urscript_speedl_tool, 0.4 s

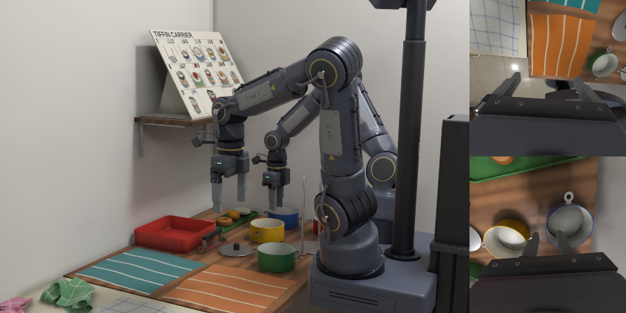R 144 538 1987, 0 100 0, 56 -1 83, 36. L -9 378 1418, 0 100 0, 47 0 88, 110. Base. Camera 625, 0 18 98, 100 -1 0

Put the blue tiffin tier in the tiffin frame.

speedl(in_tool([-0.001, -0.005, 0.049, 0.01, 0.01, 0.00]), a=5) # right
rq_move(183) # right
speedl(in_tool([0.000, 0.000, 0.000, 0.00, 0.00, 0.00]), a=5) # left
rq_move(0) # left
set_base([0.000, 0.000, 0.000])
